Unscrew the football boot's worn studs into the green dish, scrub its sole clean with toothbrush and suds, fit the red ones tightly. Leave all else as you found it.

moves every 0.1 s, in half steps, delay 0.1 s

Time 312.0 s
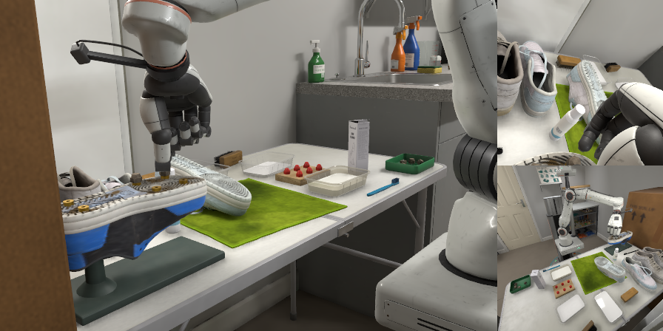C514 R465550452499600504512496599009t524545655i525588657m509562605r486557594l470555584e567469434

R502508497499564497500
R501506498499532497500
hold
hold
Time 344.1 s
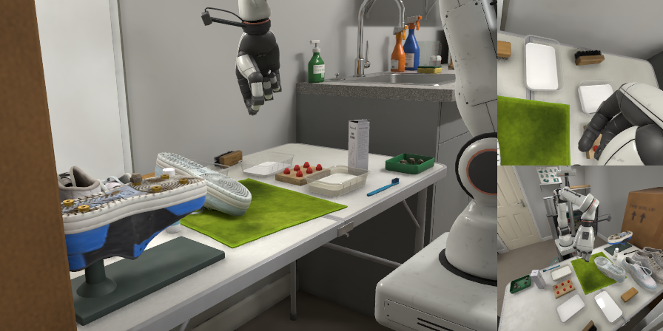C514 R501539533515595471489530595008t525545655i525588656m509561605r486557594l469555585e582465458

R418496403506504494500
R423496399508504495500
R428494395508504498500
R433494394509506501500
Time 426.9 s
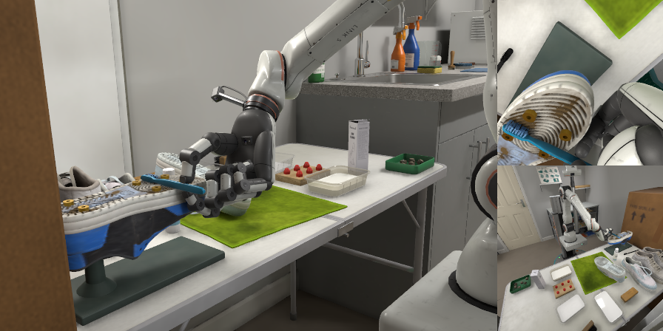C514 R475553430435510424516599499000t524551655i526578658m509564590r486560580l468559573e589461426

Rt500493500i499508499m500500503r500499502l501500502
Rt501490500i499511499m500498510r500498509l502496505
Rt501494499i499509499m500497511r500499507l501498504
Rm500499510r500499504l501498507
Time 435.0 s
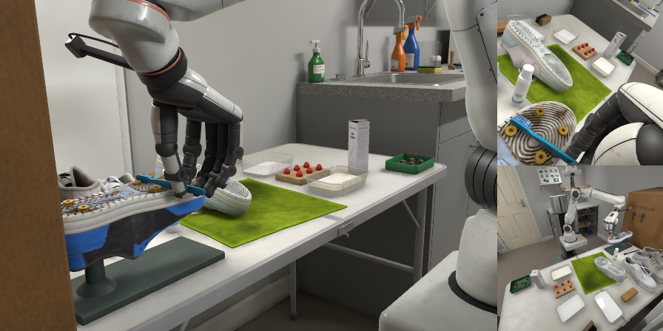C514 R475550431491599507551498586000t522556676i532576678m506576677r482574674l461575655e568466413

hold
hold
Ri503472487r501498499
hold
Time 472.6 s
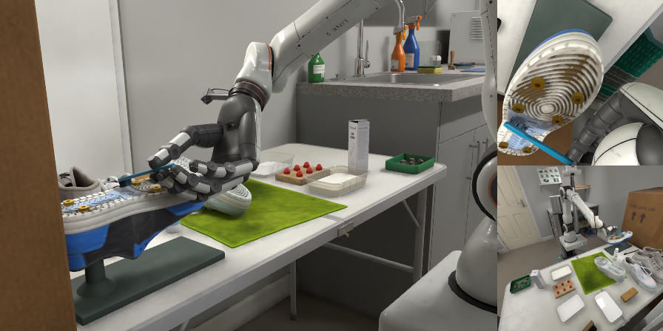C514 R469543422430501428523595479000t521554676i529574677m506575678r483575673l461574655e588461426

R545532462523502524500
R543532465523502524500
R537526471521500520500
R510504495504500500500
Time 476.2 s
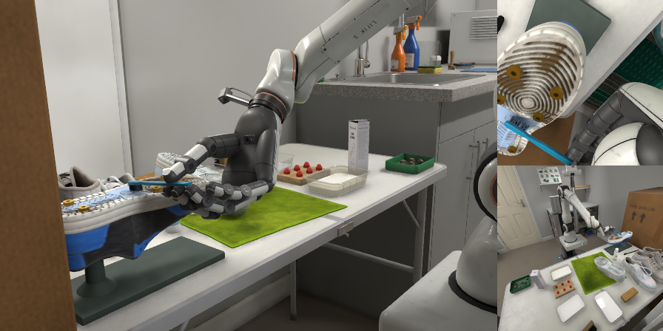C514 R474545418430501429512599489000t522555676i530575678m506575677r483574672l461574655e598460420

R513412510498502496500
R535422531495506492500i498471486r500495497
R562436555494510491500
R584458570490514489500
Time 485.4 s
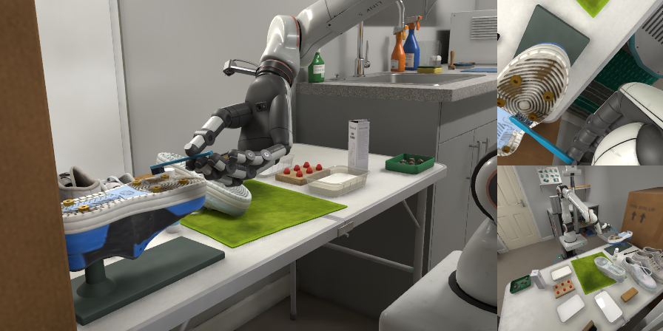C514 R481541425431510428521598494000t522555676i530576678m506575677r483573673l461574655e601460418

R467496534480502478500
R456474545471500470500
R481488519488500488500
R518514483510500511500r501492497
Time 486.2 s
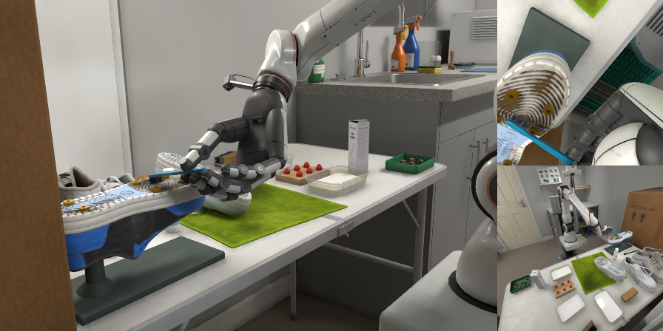C514 R481545425430510429522597493000t521555676i530575678m506576678r483576674l461574655e600460419

R537530466524500522500
R530526474522500518500
R508504495503500502500
R486486515488500488500
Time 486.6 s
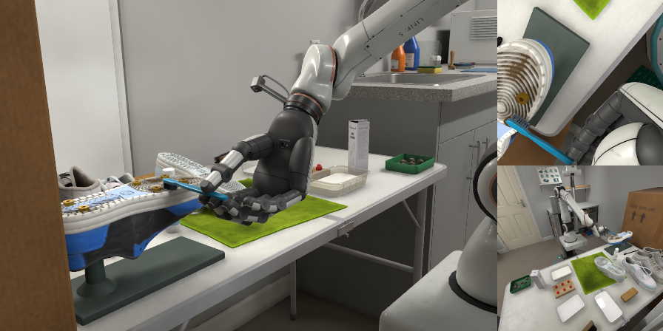C514 R488551418429511431504599510000t521555676i530575678m506576678r483576674l461574655e613462411

R496496507499500494500
R516512486511500509500
R506502494501500503500
R481482519485500486500r501491496
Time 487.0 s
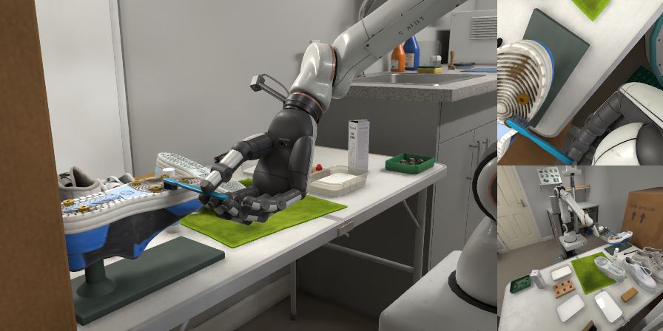C514 R488551418429511431505599510000t521555676i530575678m506576678r483575674l461574655e614462411

R467472534477500476500
R465470535475500475500
R464470536475500475500
R462470538475500475500
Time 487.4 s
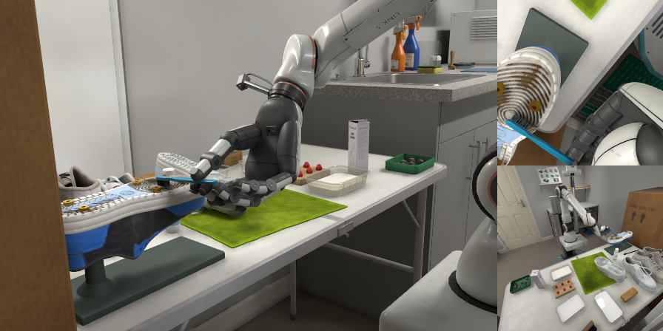C514 R483546424430511430519598497000t521555676i530575678m506576678r483575674l461574655e604460417

R461470540474500477500
R465476535478500479500
R493496507493500496500
R519514484509500512500
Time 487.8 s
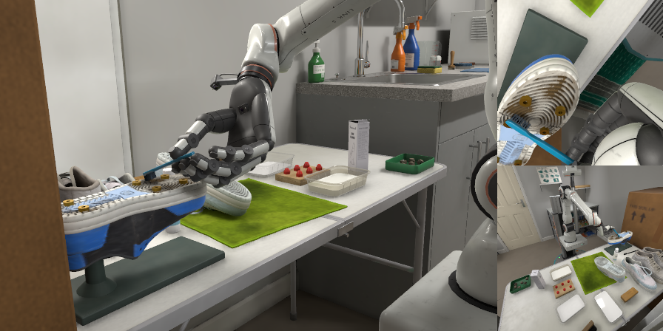C514 R475540431431511428536591481000t521555676i530574678m506576678r483575674l461574655e589461426

R508502495501500503500
R484486518488500488500
R496498507498500496500
R525516478513500513500
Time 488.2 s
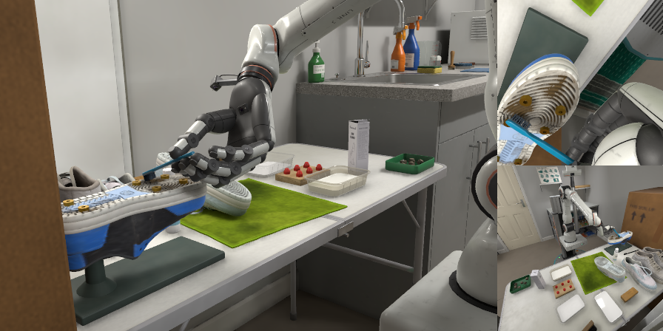C514 R475540431432511428535592480000t521555676i530575678m506576678r483575674l461574655e589461427

R539524463520500522500t504542480i498472485
R541528464521500523500
R540530466524500522500
R539530468524500522500
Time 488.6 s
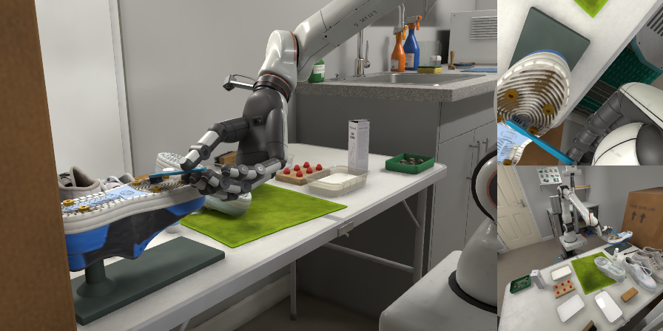C514 R481545425430510429521597493000t521555676i529575677m506576678r483575674l461574655e600460419

R536528468522500521500
R530524474520500517500
R508504495504500500500
R481482519487500483500
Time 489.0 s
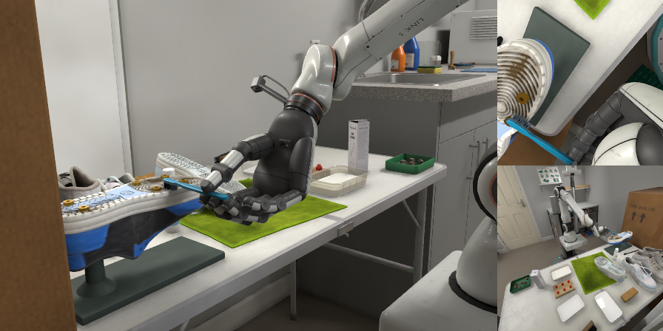C514 R488551418429510431504599510000t521555676i529575677m506576678r483575674l461574655e614462411

R467472534478500475500
R464470536474500474500
R462468538474500474500
R461470537475500475500
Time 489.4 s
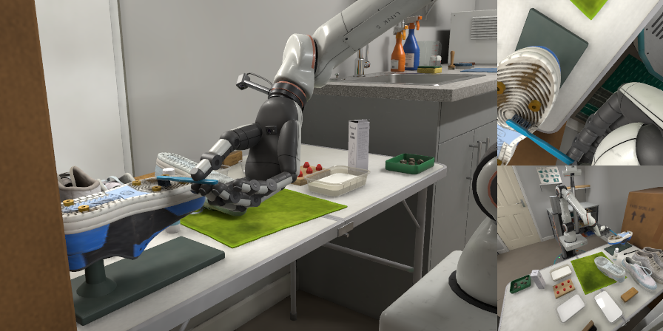C514 R483546424430511430519598497000t521555676i529575677m506576678r483575674l461574655e603460417

R460470539474500477500
R465476535477500481500i499472486r501490495
R492496509493500496500
R524516480512500512500
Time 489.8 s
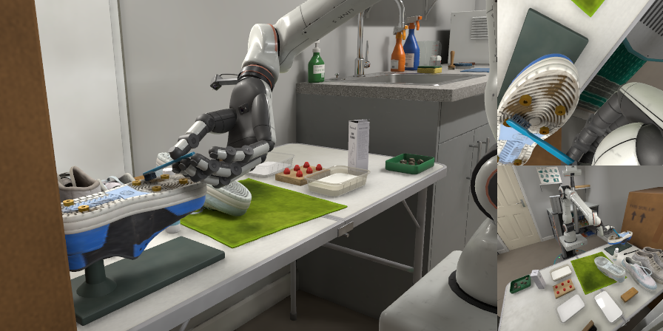C514 R475540431432511428535592481000t521555676i529575677m506576678r482575674l461574655e589461426

R541526464520500522500
R541528464521500523500
R540530466524500522500
R539530468524502522500
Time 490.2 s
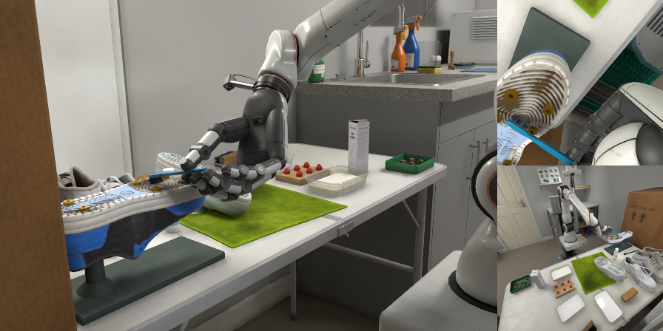C514 R482546424430510429519598495000t521555676i529575677m506576678r482575673l461574655e604460417

R537530466522500521500
R529522476518500516500
R492492509494500491500
R459462540471500468500
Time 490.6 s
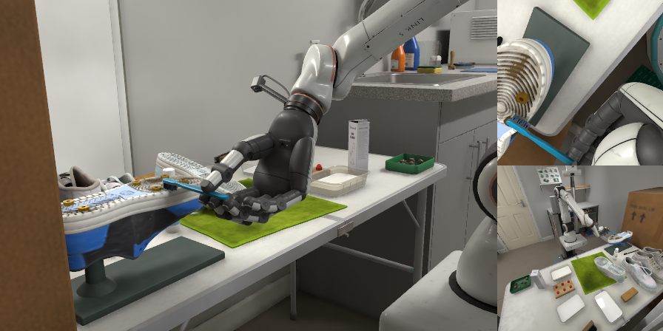C514 R488551419428510431505599510000t521555676i529575677m506576678r482575673l461574655e614462411

R459466540474500470500
hold
R498498503495500497500
hold
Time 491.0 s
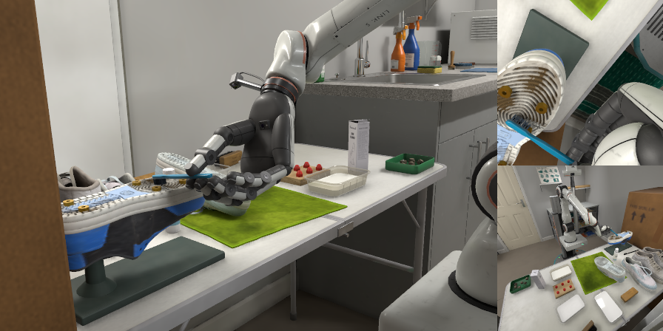C514 R482546424430512430520598496000t521555676i529575677m506576678r482575673l461574655e602460418

hold
R502460501
R504428505499498502500
R521450527498494511500
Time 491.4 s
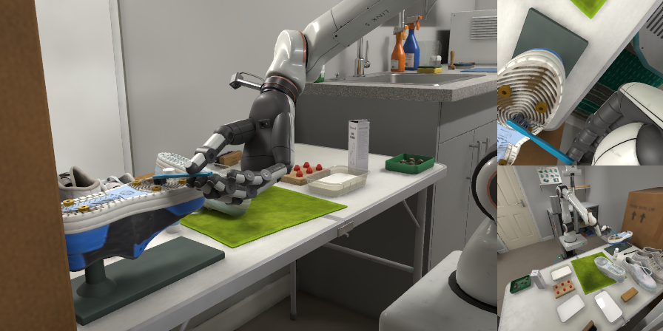C514 R482543424430511430521598494000t521555676i529575678m506575677r482573672l461574655e603460417

R538498552495488520500
R548520567490486527500
R546524563490486527500
R528536538494490517500
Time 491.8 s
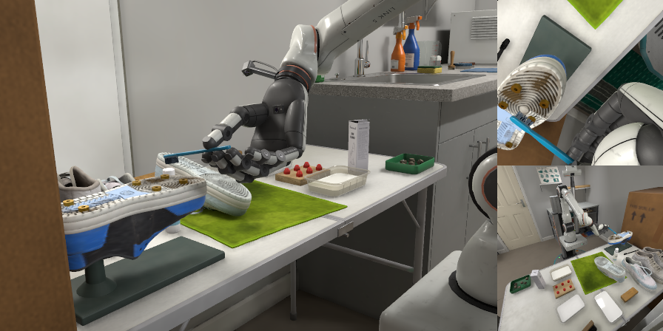C514 R489538433434500425509599493000t522555676i529575678m506575677r483572672l461574655e601460418

R509548515
R496546507497500498500t504541481r501494497
R490532513495502492500
R474506526492502486500
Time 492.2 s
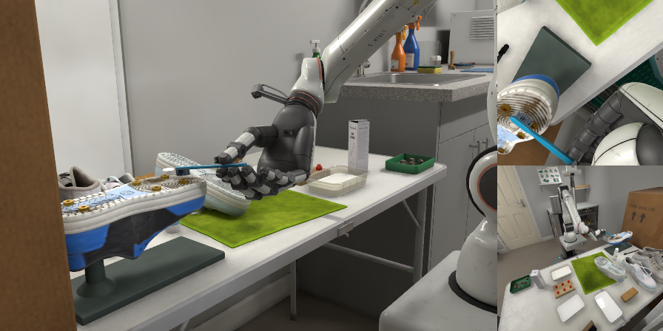C514 R492547438438493422502599490000t522555676i529575678m506575677r483572672l461574655e594461426

R467488531489500484500
R498500503499500497500
R540520466513500517500
R561528446519502526500
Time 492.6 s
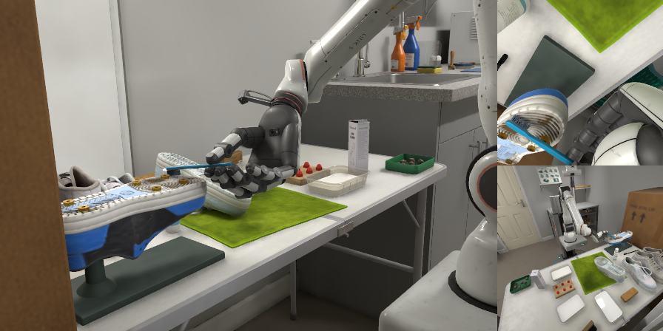C514 R488548442438494422508599486000t521554676i529574677m506575677r482575673l461574655e589461430

R554526451519502523500
R511504490503500502500
R467482531487498480500
R443470554480498471500
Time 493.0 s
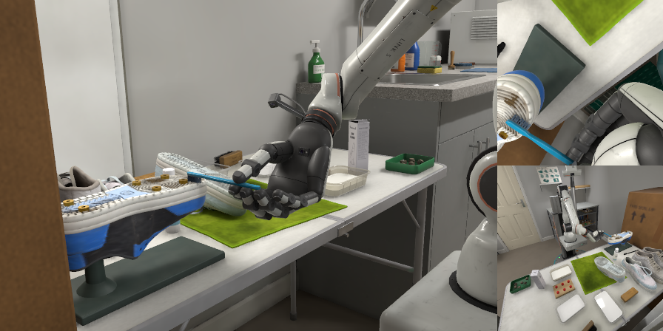C514 R497552434438493422494600496000t521555676i529574677m506575677r482574673l461574655e597460422

R448472550481498474500
R488494512494500494500
R534518467511500516500
R560528445519500526500t505542480i498473487
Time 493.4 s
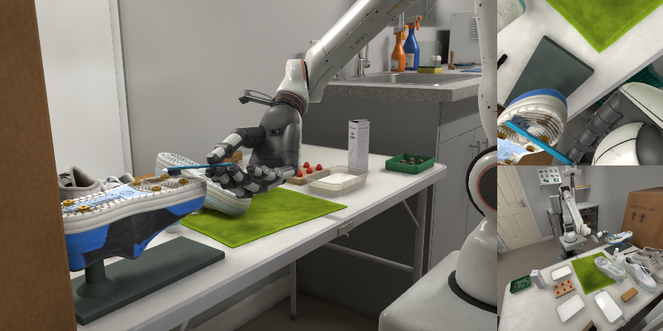C514 R488548442438494422508599486000t521554676i529574677m506575677r482575673l461574655e589461430

R554526454517502522500
R512506491503502502500
R467482531488500481500
R441470553480498471500
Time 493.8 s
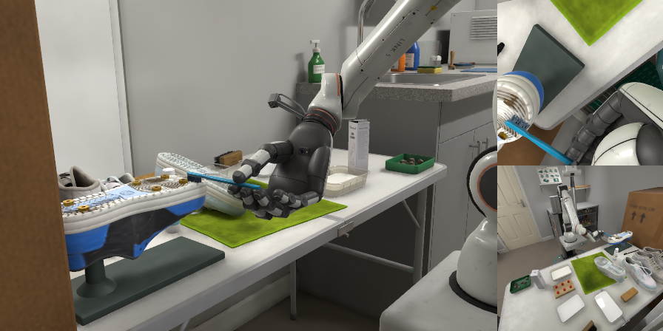C514 R497552434437493422494600496000t522554676i531574678m506575677r482574673l461574655e597460421

R446472549480498476500
R488494512494498494500
R536518468511500516500
R559528447519500526500
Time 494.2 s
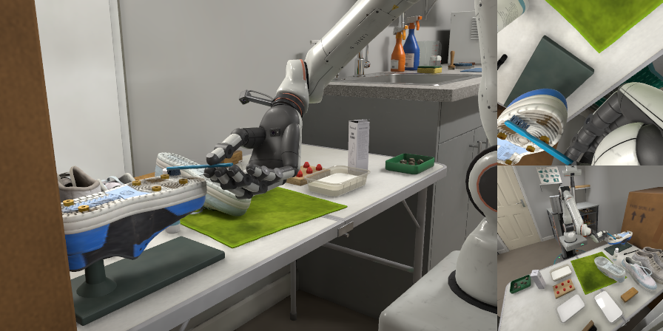C514 R488548442438494422508599486000t522554676i531574678m506575677r482574673l461574655e589461430

R553526453519500523500
R512504491503500502500
R470482529489500484500
R467484531489498484500
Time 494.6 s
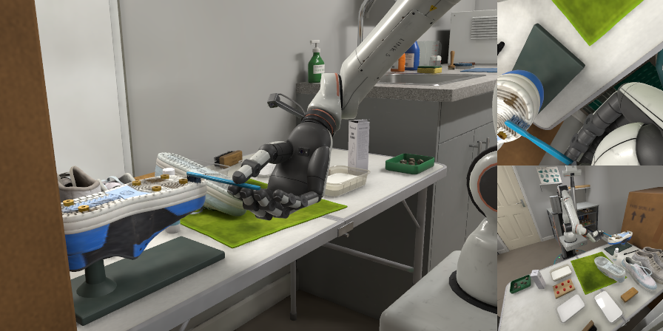C514 R496551435438493422496600494000t522554676i531574678m506575677r482574673l461574655e595460424

R487494513
hold
R500498500498502499500
hold
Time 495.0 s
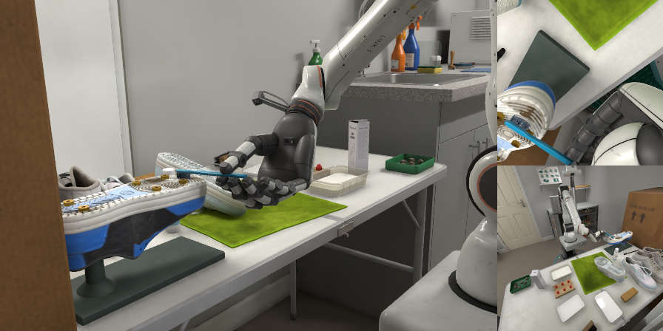C514 R493550438438494422501600491000t522554676i531574678m506575677r482574673l461574655e593461426

hold
R502472501
R506444506
R520436529498508492500
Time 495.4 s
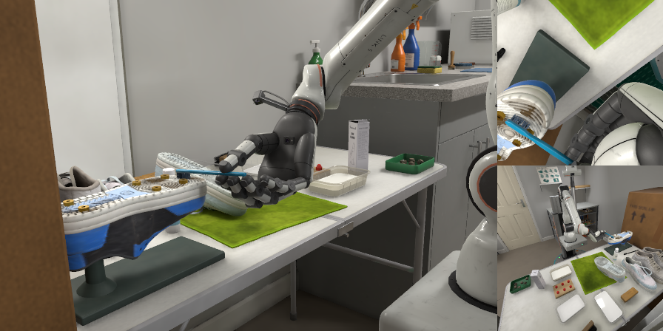C514 R493548438437493422501600490000t522554676i531574678m506575677r482574672l461574655e594460425

R538444556495518485500
R555464579490524482500
R564480594488528481500
R566490599487530480500
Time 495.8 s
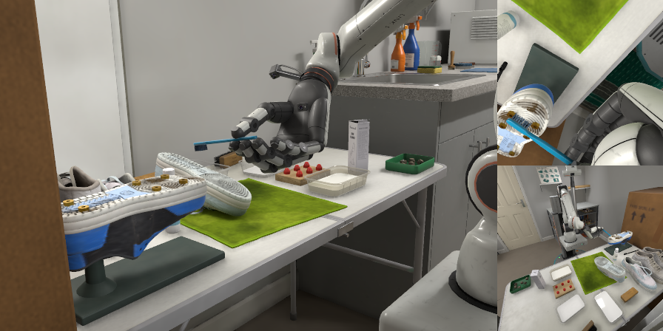C514 R500537449428498431510599487000t522554676i531574678m506575677r482573672l461574655e600460418

R566492602485530479500
R566496602483530478500
R566498599482528480500
R564502598480528483500
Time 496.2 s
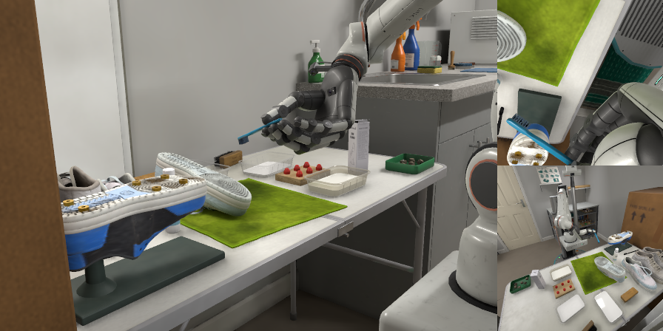C514 R516535475413505451522593470000t522554676i531574678m506575677r482573672l461574655e598460422

R565506601479530485500
R565512601479530485500
R563516600478528486500
R561520596479528489500
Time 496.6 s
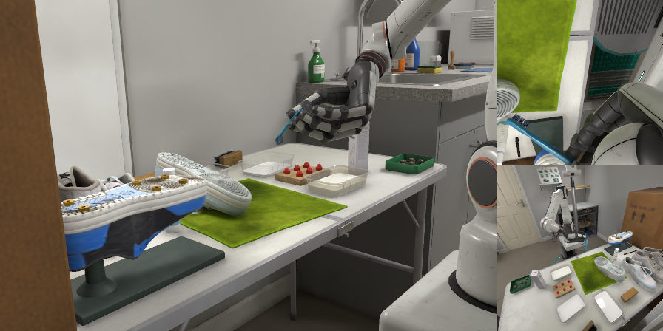C514 R528537494406510468525585454000t522554676i531574678m506575677r482573672l461574655e597461432

R562524597479528489500
R562528597477528491500t505543479i496472485
R562530597475528494500
R562532597474528496500
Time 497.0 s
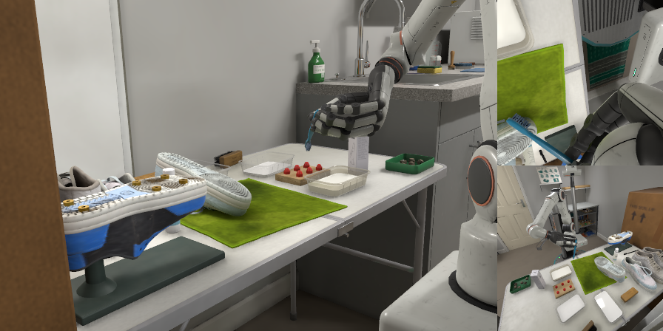C514 R541542516402514485520574435000t522554676i531574678m506575677r483573672l461574655e599465448

R561532596474528496500
R554528585478526498500
R546524573483522501500
R528514543490514501500
